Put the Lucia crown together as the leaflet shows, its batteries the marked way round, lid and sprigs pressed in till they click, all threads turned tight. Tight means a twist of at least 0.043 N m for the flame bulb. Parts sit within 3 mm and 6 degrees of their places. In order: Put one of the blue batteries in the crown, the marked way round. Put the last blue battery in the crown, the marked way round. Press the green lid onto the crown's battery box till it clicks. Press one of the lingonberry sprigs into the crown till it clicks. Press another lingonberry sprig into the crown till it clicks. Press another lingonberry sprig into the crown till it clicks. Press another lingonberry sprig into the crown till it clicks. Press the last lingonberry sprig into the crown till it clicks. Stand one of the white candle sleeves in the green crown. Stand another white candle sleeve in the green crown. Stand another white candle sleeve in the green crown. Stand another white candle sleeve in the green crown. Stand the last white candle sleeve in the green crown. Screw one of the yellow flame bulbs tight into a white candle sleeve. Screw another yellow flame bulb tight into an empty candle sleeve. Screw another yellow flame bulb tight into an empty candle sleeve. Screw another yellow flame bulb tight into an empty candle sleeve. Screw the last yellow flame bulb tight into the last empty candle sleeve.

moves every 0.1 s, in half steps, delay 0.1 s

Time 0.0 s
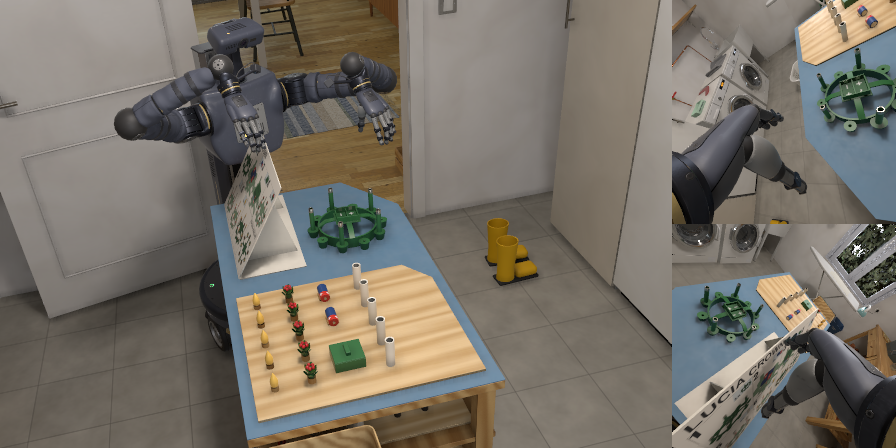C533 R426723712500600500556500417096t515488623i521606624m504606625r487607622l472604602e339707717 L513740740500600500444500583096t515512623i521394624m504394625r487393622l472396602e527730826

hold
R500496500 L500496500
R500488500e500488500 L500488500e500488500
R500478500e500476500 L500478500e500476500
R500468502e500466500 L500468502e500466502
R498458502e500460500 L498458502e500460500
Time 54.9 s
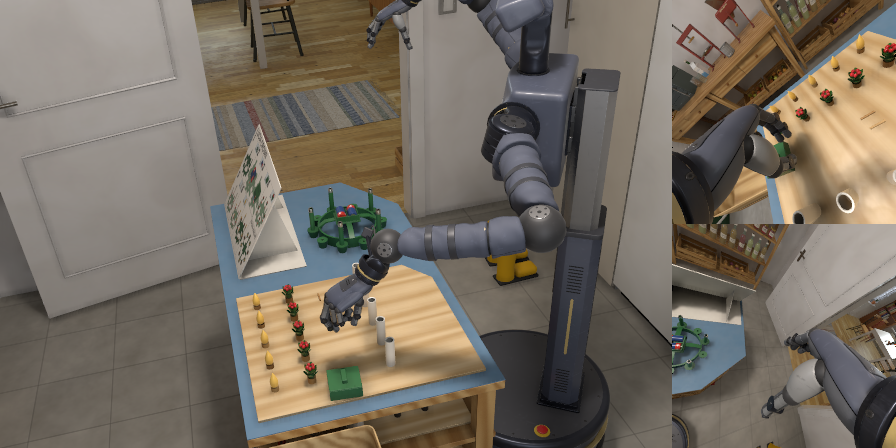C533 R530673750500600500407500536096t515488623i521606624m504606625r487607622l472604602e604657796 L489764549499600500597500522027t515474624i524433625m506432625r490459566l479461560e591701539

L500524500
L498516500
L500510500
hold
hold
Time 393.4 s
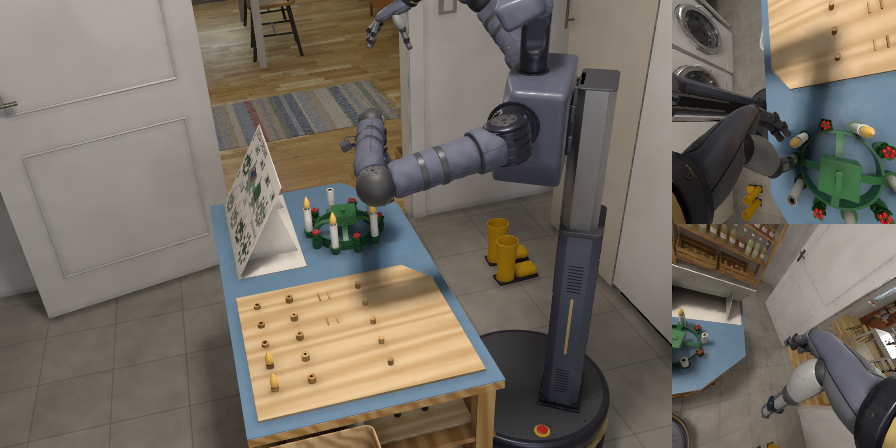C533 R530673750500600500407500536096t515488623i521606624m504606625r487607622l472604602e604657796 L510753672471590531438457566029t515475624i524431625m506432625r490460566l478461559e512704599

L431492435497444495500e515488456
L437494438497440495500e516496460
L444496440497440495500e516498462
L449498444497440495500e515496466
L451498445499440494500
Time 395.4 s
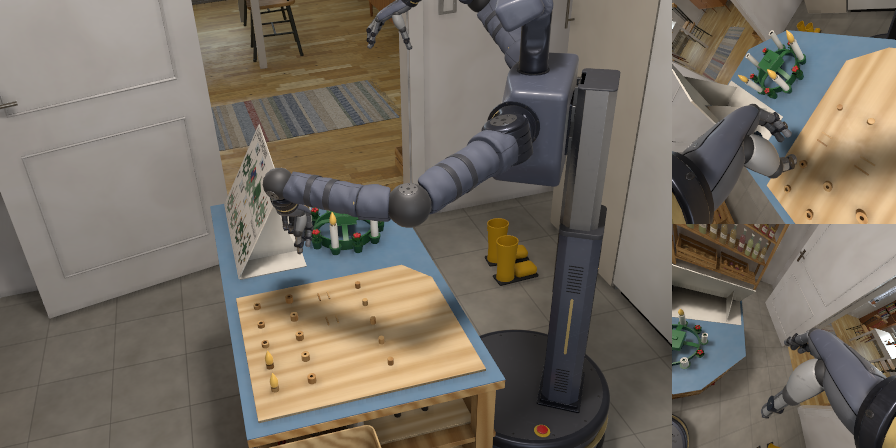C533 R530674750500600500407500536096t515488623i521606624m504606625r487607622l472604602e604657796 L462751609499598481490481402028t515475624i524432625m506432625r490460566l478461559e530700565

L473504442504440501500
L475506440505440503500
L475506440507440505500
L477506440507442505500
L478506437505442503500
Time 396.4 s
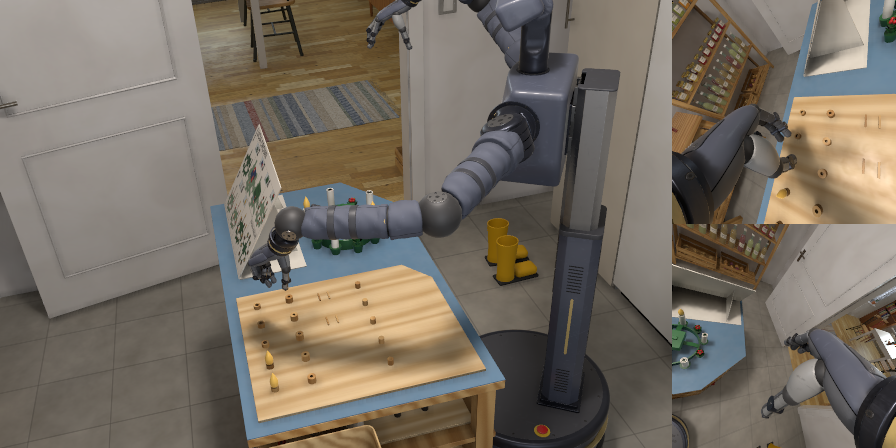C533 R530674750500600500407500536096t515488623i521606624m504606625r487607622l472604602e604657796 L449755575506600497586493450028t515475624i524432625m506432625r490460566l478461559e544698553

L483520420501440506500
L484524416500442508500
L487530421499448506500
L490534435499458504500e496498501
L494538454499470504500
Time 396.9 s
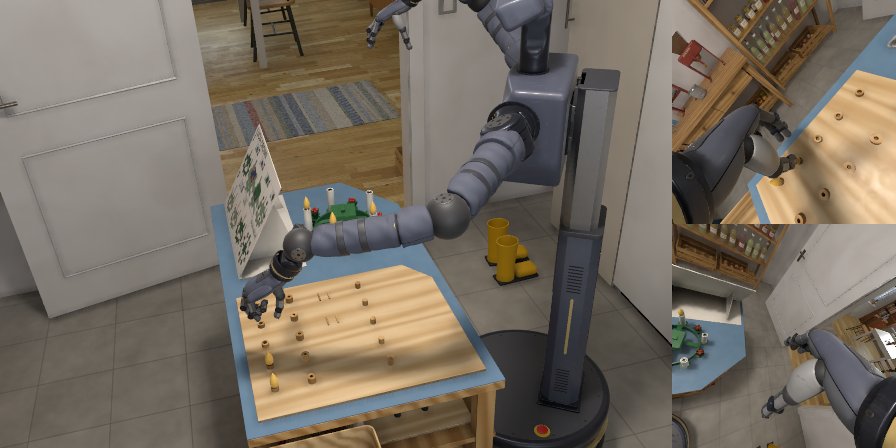C533 R530673750500600500407500536096t515488623i521606624m504606625r487607622l472604602e604657796 L444762554502600500600498500028t515475624i524432625m506432625r490460566l478461559e546698552

L496534474499478504500
L502532489
L501522496500496500500
L500514500
L500510500
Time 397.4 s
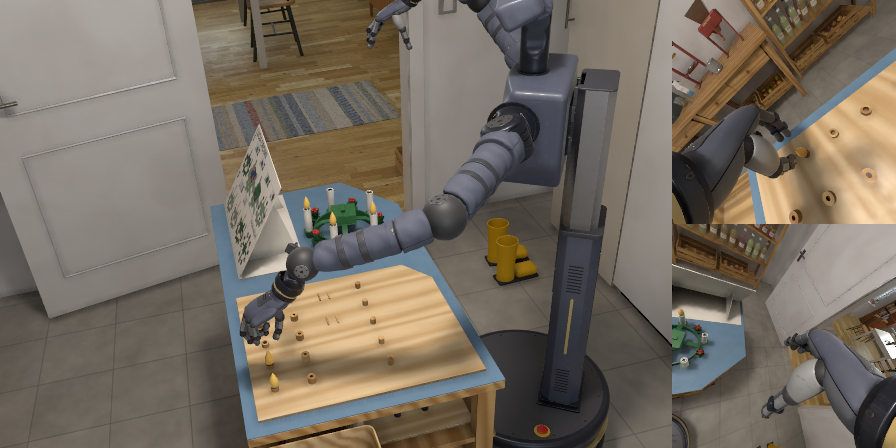C533 R530673750500600500407500536096t515488623i521606624m504606625r487607622l472604602e604657796 L444770548500600500599500514028t515475624i524432625m506432625r490460566l478461559e545700553

L500506500
hold
hold
hold
L500512500
L502526498498500500500
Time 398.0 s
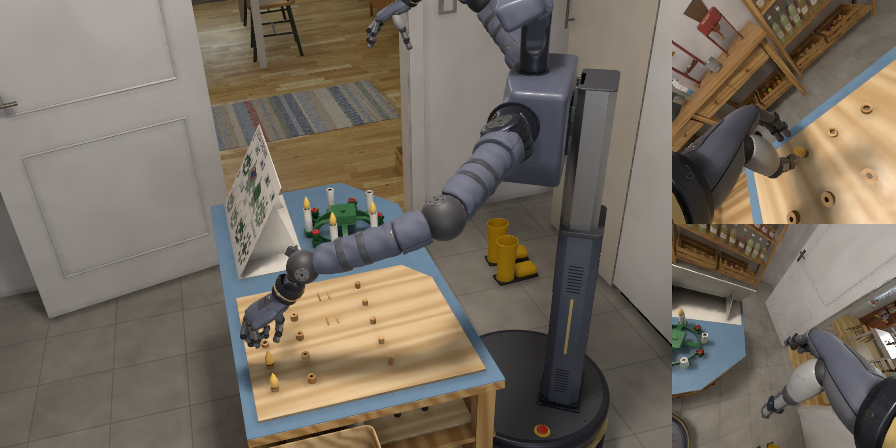C533 R530673750500600500407500536096t515488623i521606624m504606625r487607622l472604602e604657796 L444771548500600500599500514028t515475624i524432625m506432625r490460566l478461559e544700553

L502538498
L500544498
L500542498
L502538498t500497500i500502500m500502500
L502526500t500496499m500502499
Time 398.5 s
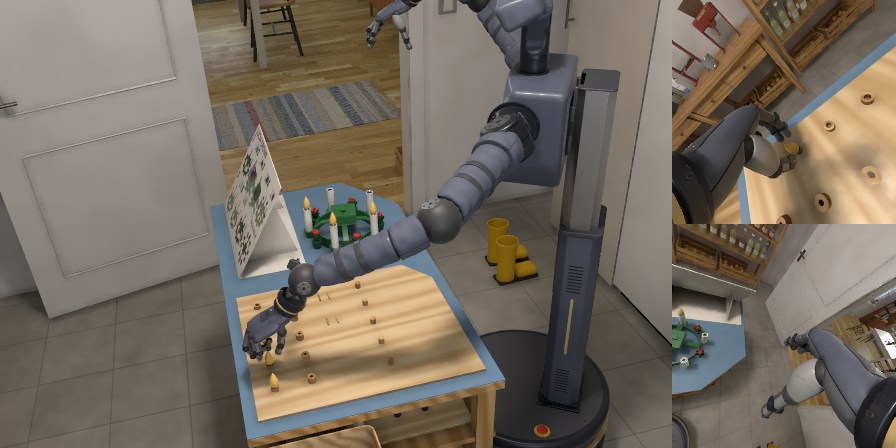C533 R530674750500600500407500536096t515488623i521606624m504606625r487607622l472604602e604657796 L444780548500600500599500514028t515475624i524432625m506432625r490460566l478461559e542703555

L500512500t500498500i500502500m500502500
Lt500496500m500502500
Lt500502500i500499500m500499500
Lt500496499i500502499m500502499r500500499
Lt500498500i500503500m500503500r500500501
Lt500497500i500504500
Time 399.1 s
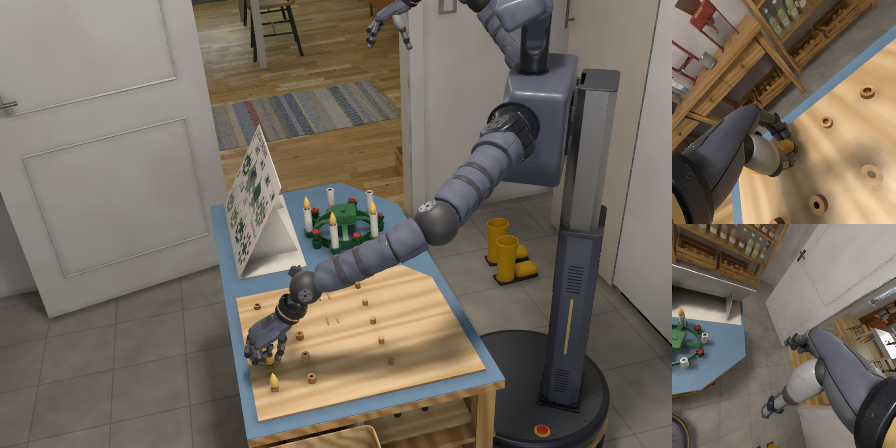C533 R530674750500600500407500536096t515488623i521606624m504606625r487607622l472604602e604657796 L444784548500600499599500514023t515471624i523434625m506434625r490460566l478461559e541705556

Lt500498501m500503501r500500501
Lt500497500i500504500m500504500
Lt500497500i500504500m500505500
Lt500495500i500504500m500505500
Lt500499500i500501500m500501500
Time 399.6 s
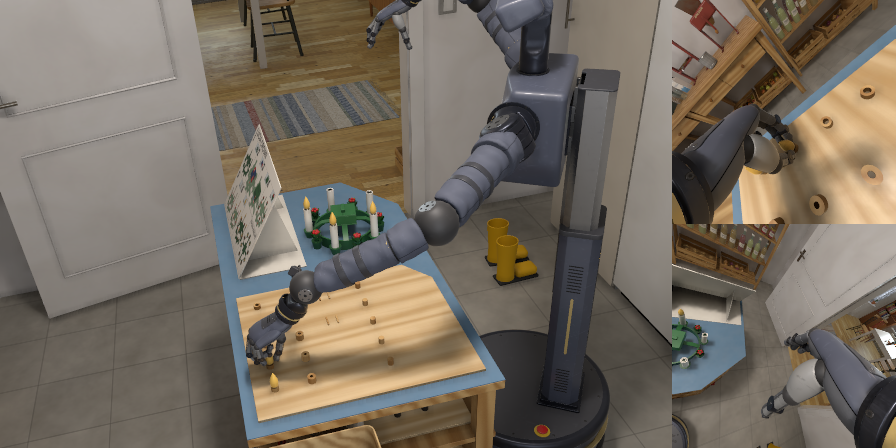C533 R530673750500600500407500536096t515488623i521606624m504606625r487607622l472604602e604657796 L444784548500600499599500514013t515468625i524440625m506440626r490460567l478461559e541705556

Lt500494498i500501499m500502498r500500499
Lt501490496i499503498m500504497r500500497l501500498
Lt501487495i499505498m500506497
Lr500500497l501499497
Lt501489497i499506499r500500497
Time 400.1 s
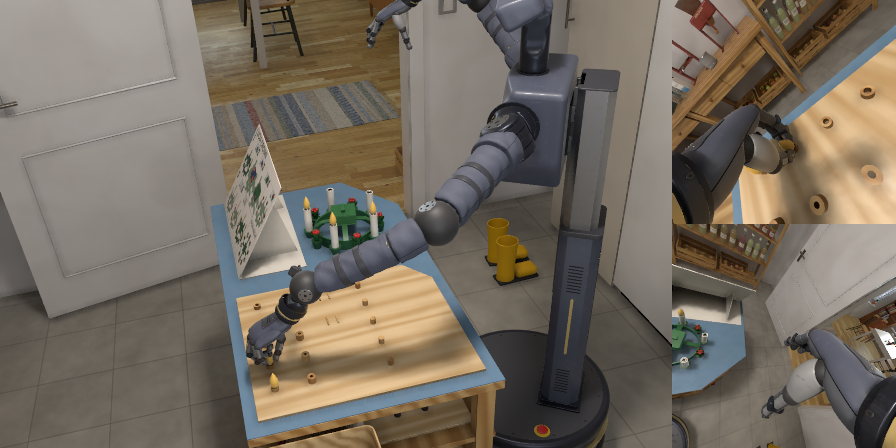C533 R530674750500600500407500536096t515488623i521606624m504606625r487607622l472604602e604657796 L444784548500600499599500514011t515466624i524440625m506440625r490460564l479461558e541705556

Lr500500497l500500498
Lr500500497l500500498
hold
L500492500r500500497l500499498
L500482500
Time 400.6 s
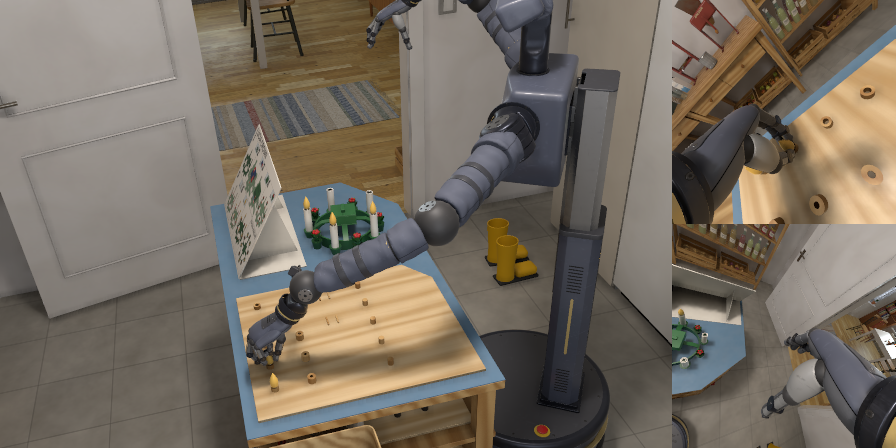C533 R530673750500600500407500536096t515488623i521606624m504606625r487607622l472604602e604657796 L444784548500600499599500514011t515466624i524440625m507440625r490460560l479460554e541705556

L502466502
L503450505500502500500r500499498l500499498
L508432519500504500500
L517424539500506500500
L529424567500508500500r499499499l500500499
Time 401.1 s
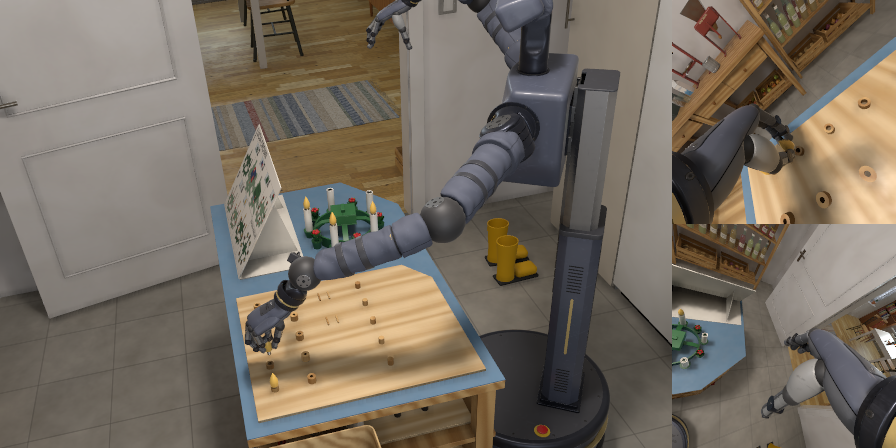C533 R530674750500600500407500536096t515488623i521606624m504606625r487607622l472604602e604657796 L445773550500600499599500513011t515466624i524440625m507440625r490459557l478458552e545701553

L538430592500510500500
L543442605502512500500
L547454613502512500500r500498499
L548464617502512498500
L548470618500514498500
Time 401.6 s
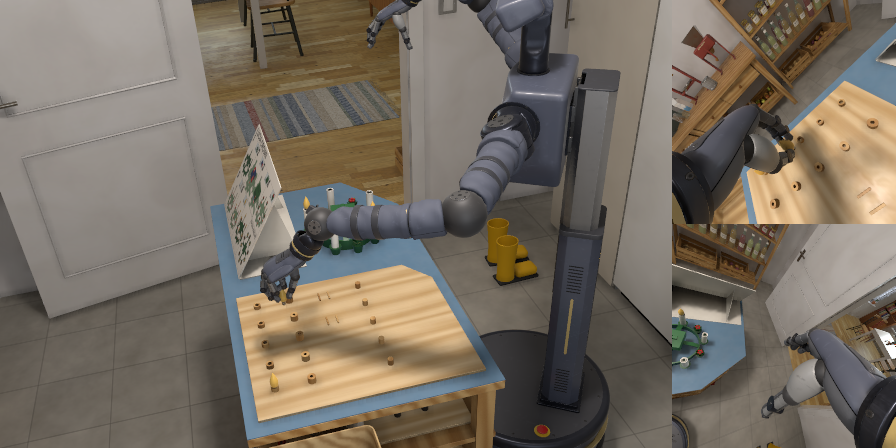C533 R530673750500600500407500536096t515488623i521606624m504606625r487607622l472604602e604657796 L455756574499600499600501503011t515466624i524440625m507440625r490458556l478458551e554695547

L548476618500516498500
L550482618502516498500
L551484620502516500500
L551486620502516500500
L548488618500516498500e456506522
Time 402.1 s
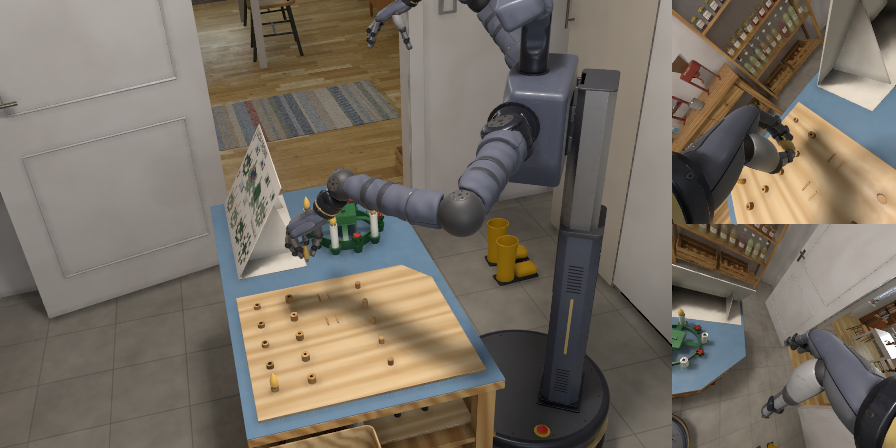C533 R530673750500600500407500536096t515488623i521606624m504606625r487607622l472604602e604657796 L470749609499600499599501488011t515466624i524440625m507440625r490457556l478458551e550696549

L548490618500516498500
L549492620500516500500
L551496620502516500500
L550496618502516500500
L548498618500516498500
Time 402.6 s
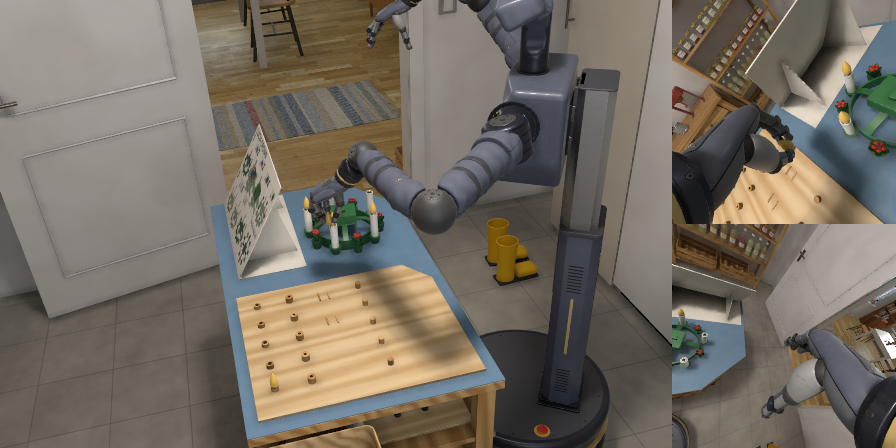C533 R530674750500600500407500536096t515488623i521606624m504606625r487607622l472604602e604657796 L483747642499600500596501473011t515466624i524440625m507440625r490457556l478458551e535699561

L549502620500516498500e428518581
L549502620500514500500e430512591
L551504620500514500500e435512596
L551508620500512500500
L550512618502512500500
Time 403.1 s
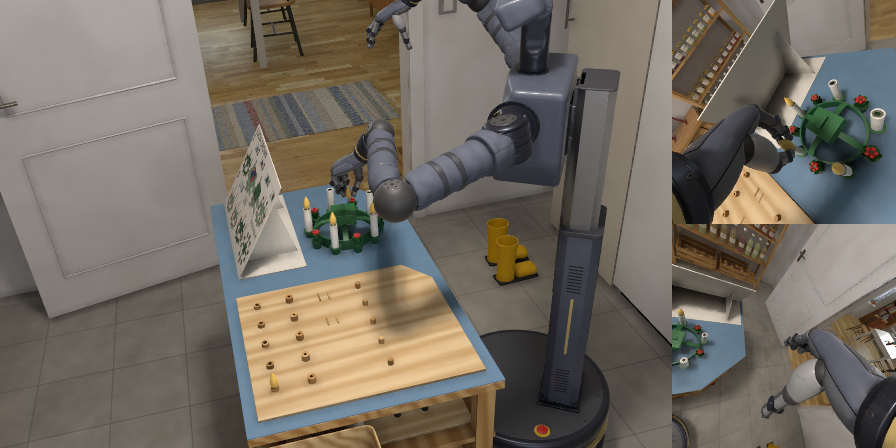C533 R530674750500600500407500536096t515488623i521606624m504606625r487607622l472604602e604657796 L497747674500600499592500460011t515466624i524440625m507440625r490457556l478458551e516704587

L549518614502510500500
L542522599500508500500e473518604
L534524581500506500500e484514585
L522526553500504500500
L515528530502504500500
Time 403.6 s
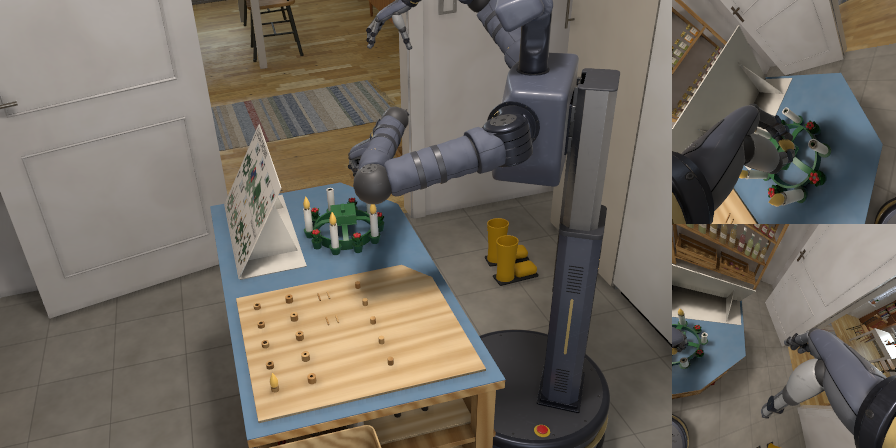C533 R530674750500600500407500536096t515488623i521606624m504606625r487607622l472604602e604657796 L508753701500600499589500454011t515466624i524440625m507440625r490457556l478458551e510710612

L507526513
L502522502
L500516498
L500510500
L500506500
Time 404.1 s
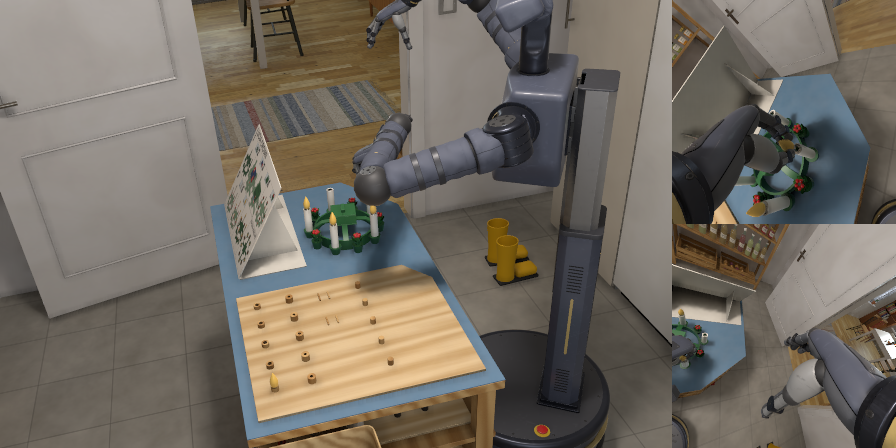C533 R530673750500600500407500536096t515488623i521606624m504606625r487607622l472604602e604657796 L509759704500600500588500452011t515466624i524440625m507440625r490457556l478458551e511713613

hold
hold
hold
L498504500
L494508501
hold
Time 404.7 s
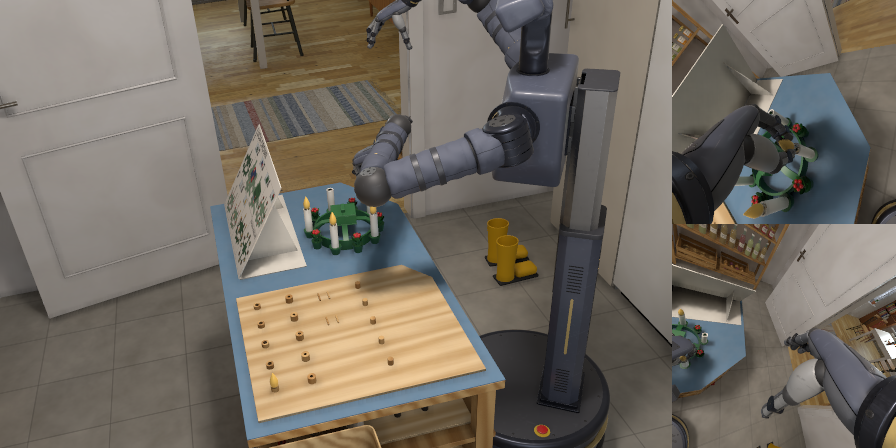C533 R530673750500600500407500536096t515488623i521606624m504606625r487607622l472604602e604657796 L509760704500600500588500452011t515466624i524440625m507440625r490457556l478458551e511713613

L498504500498500502500
L500506500
L502508500
L502510500
L500508498
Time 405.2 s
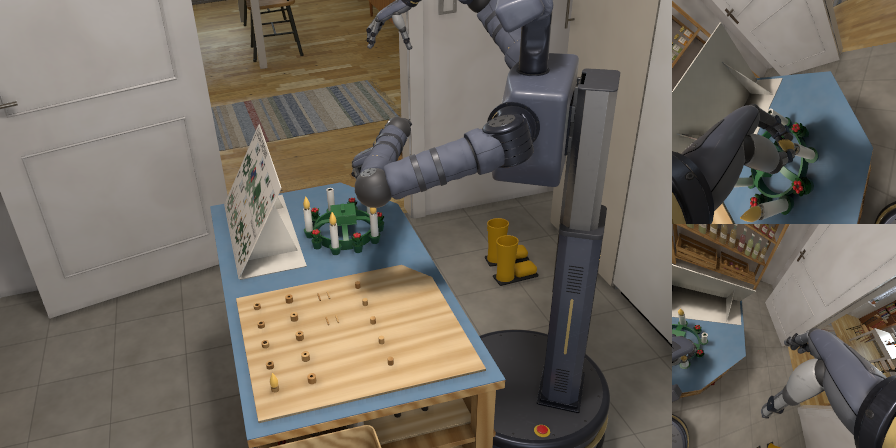C533 R530674750500600500407500536096t515488623i521606624m504606625r487607622l472604602e604657796 L509762704499600499588500452011t515466624i524440625m507440625r490457556l478458551e511714613

hold
L500500500
hold
hold
L500500500500522500500
L500502500500548500500e501482459
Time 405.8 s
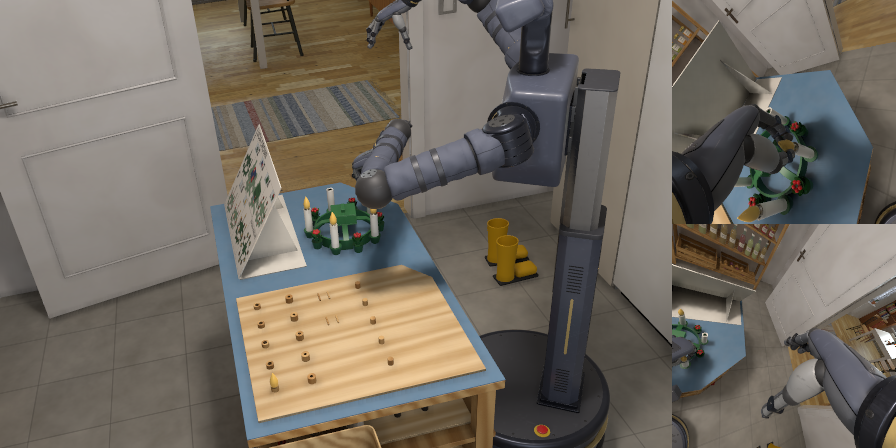C533 R530674750500600500407500536096t515488623i521606624m504606625r487607622l472604602e604657796 L509763704499600499587501451011t515466624i524440625m507440625r490457556l478458551e511714611

L500502498500572498500
L500502498500588498500
L500502498500588498500e500456463
L500502498500582498500
L500502498500576500500
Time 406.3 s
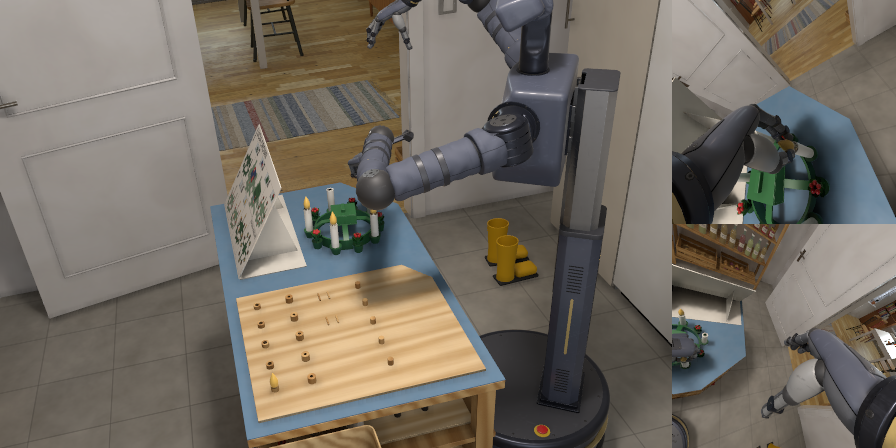C533 R530673750500600500407500536096t515488623i521606624m504606625r487607622l472604602e604657796 L508763704499600499533499406011t516466624i524440625m507441625r490457556l478458551e511705601

L498502498502574500500
L498502498500574498500
L498502500500574498500
L498502500500574498500
L500500500500566500500
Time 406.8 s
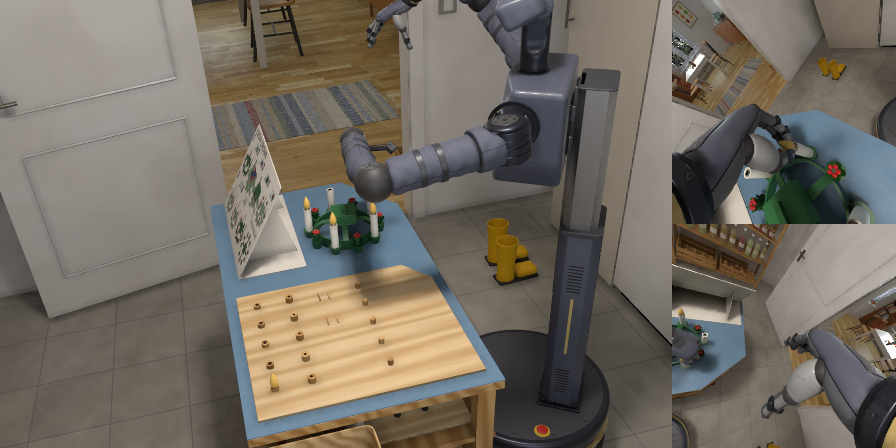C533 R530673750500600500407500536096t515488623i521606624m504606625r487607622l472604602e604657796 L508763704499600500472499404011t516466624i524440625m507441625r490457556l478458551e511705604

L500500500500550500500
L500500500500530500500t500495499i499503499m500502499
Lt500499500i500501500m500501500
Lt500501500i500498500m500498500
Lt500502500i500497500m500497500
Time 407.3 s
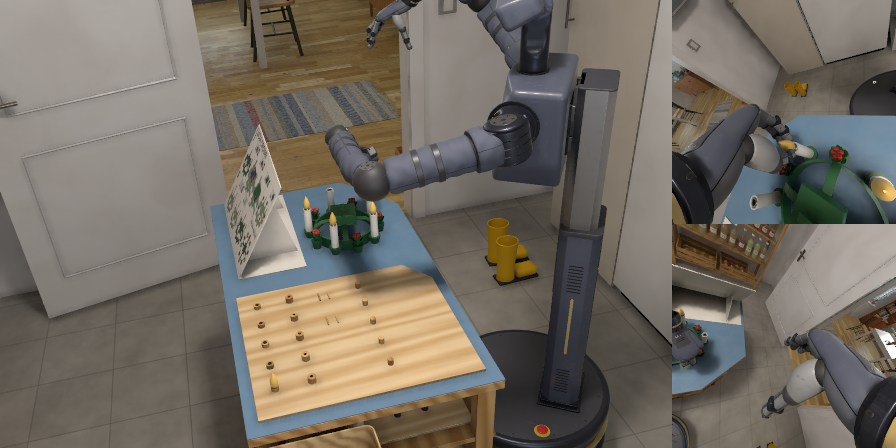C533 R530674750500600500407500536096t515488623i521606624m504606625r487607622l472604602e604657796 L508763704499600500438500422012t516467624i524440625m507440625r490457556l478458551e510708611

Lt500504500i500496500m500496500
Lt500506500i500494500m500494500r500501502l500501501
Lm500495500r500504503l501503503
Lt499503500r500501505l500501504
Lr500501504l501501503
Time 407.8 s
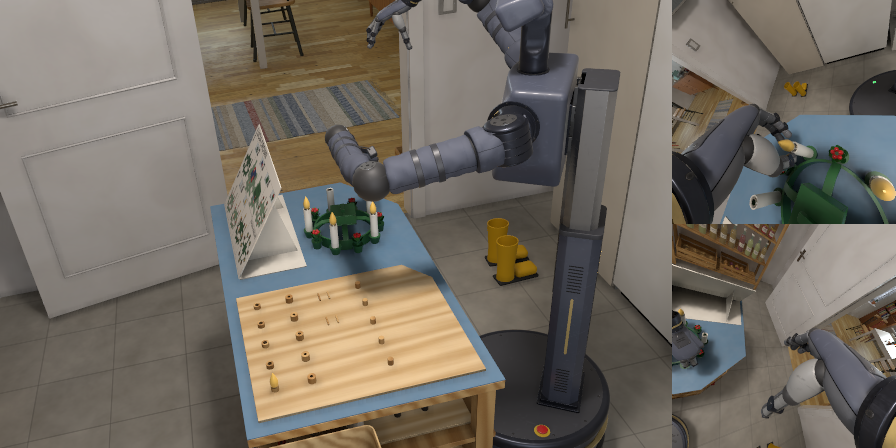C533 R530673750500600500407500536096t515488623i521606624m504606625r487607622l472604602e604657796 L508763704499600500438500422026t516473624i524433625m507433625r490460559l478461553e510708611

Lr500500507l500499504
L500500502498488500500r500501505l501501505
L500500502495462503500r500500504e499480484
L500500500491440504500
L502498500489428504500r500500501
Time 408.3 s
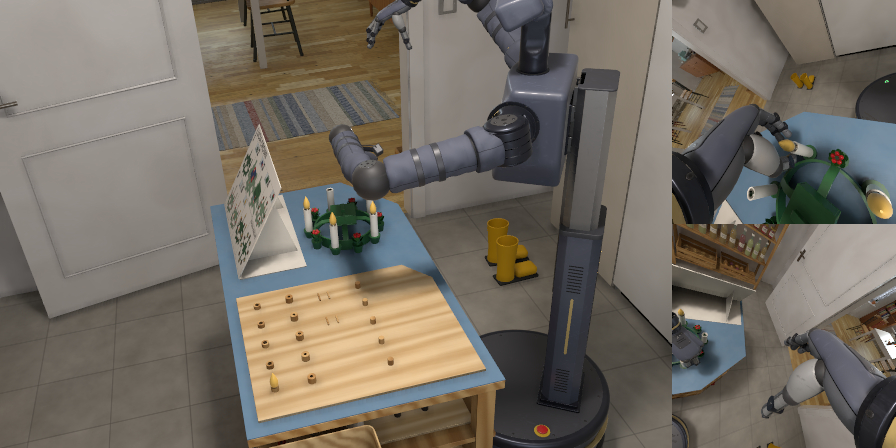C533 R530674750500600500407500536096t515488623i521606624m504606625r487607622l472604602e604657796 L508763704498600495460495409026t515474624i524432625m507433625r490460566l479461559e510705608

L502498502489422504500
L501498504488418503500
L499498504485416499500
L497498503485410497500
L497498503487404495500
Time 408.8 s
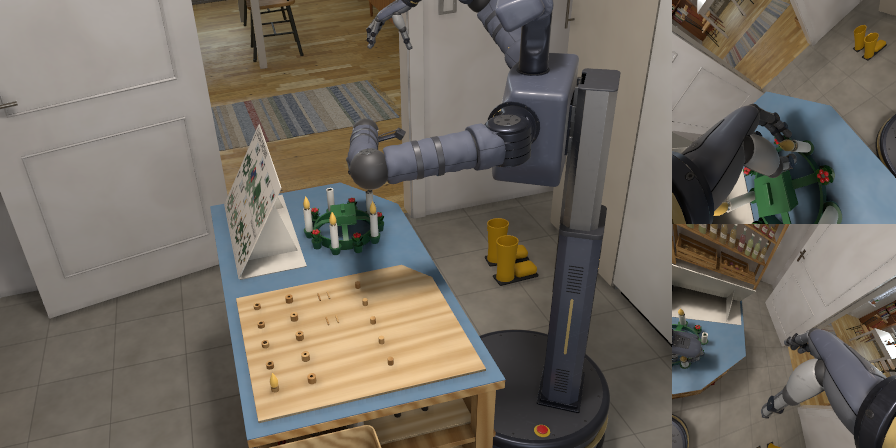C533 R530674750500600500407500536096t515488623i521606624m504606625r487607622l472604602e604657796 L508763704506598483535482408026t515474624i524432625m507433625r490460566l479461559e509698610

L496498501488400490500
L496500499489398488500
L496500499489398486500
L495500497492398483500
L497500497496398482500e500508531
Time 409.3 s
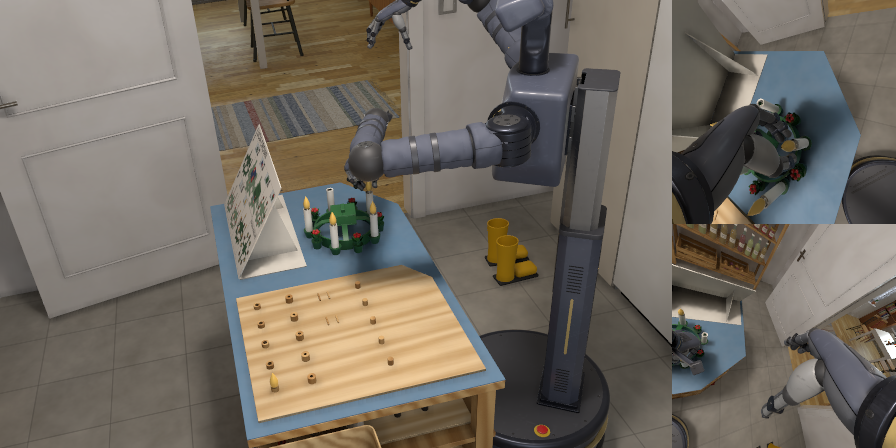C533 R530673750500600500407500536096t515488623i521606624m504606625r487607622l472604602e604657796 L508762704529595489589469466026t515474624i524432625m507433625r490460566l479461559e508699619

L499500494499398484500
L501500494499416486500
L501500496502440489500
L500500498501466494500
L500500498500486498500
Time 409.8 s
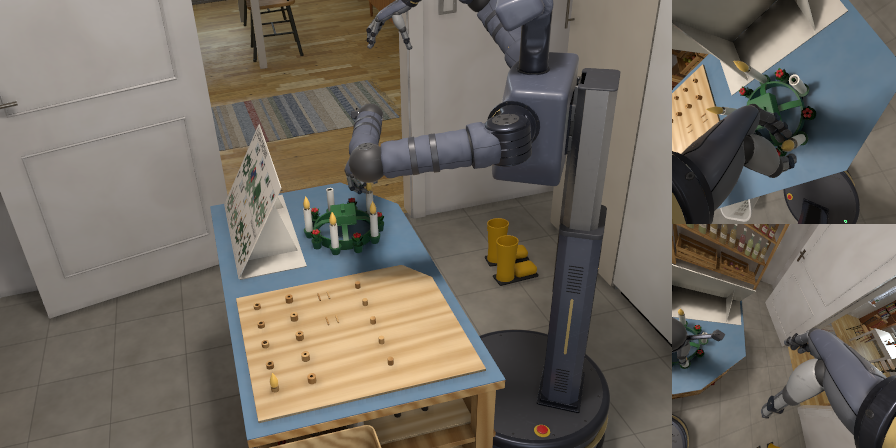C533 R530674750500600500407500536096t515488623i521606624m504606625r487607622l472604602e604657796 L508762703539590517583457536026t515474624i524432625m507433625r490460566l479461559e508703624

hold
hold
Lt500499500i500501500m500501500
Lt500495500i500505500m500505500
hold
Lt500495500i500506500m500505500
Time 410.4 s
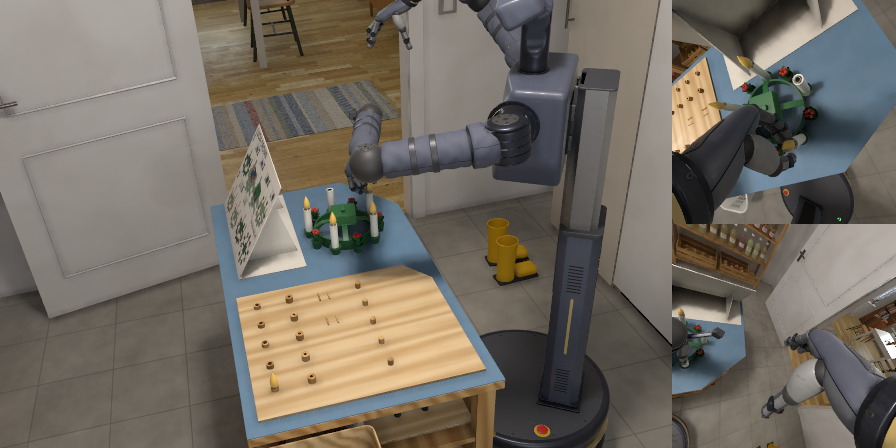C533 R530674750500600500407500536096t515488623i521606624m504606625r487607622l472604602e604657796 L508762703539590517582457537021t515471625i524435626m507435625r490460566l479461559e508703624

Lt500495500i500506500m500505500
Lt500495500i500506500m500505500
Lt500499500i500501500m500501500
Lt501494498i499503499m499502499r500500499
Lt501489496i499504498m499504497r500500497l500500498
Lt501486495i499506497m499506497l501500497
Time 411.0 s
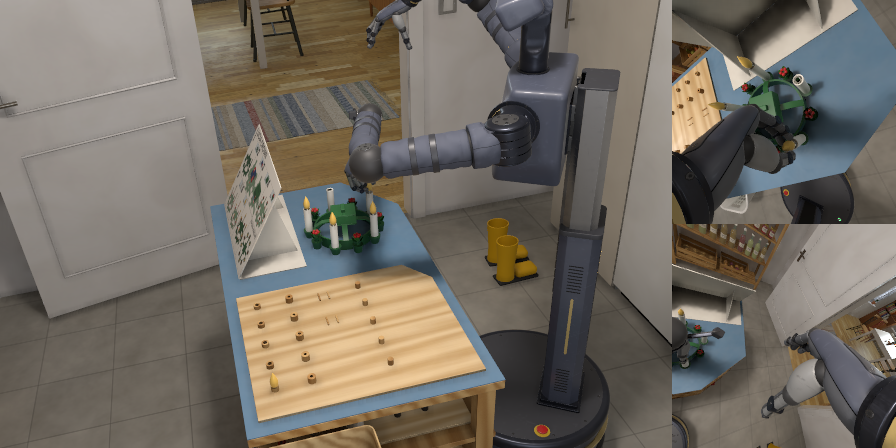C533 R530674750500600500407500536096t515488623i521606624m504606625r487607622l472604602e604657796 L508762703539590517583457537013t515468624i524440626m506439625r490460565l479461559e508703624

Lr500500497
L500500502500514500500t501487496i499507498m500507497r500500497l501499497e499494496
L498500502500538500500r500500497
L499500504500566498500r500500497l500500498
L500500508500592498500r500500497l500500498e498488492
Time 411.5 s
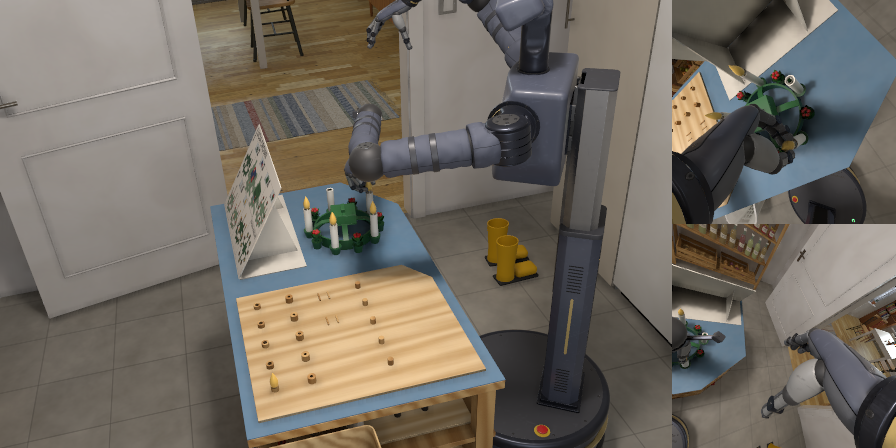C533 R530673750500600500407500536096t515488623i521606624m504606625r487607622l472604602e604657796 L508762704543590505589457513012t515467624i524440625m506439625r490460561l479460555e508702623

L502500508500608500500e498488492
L504500507500612500500r500499497l500499498e499494496
L504500507500612498500e500500500
L506500507500612498500e500502502
L507500505500614500500r499499499l500499499e500502502
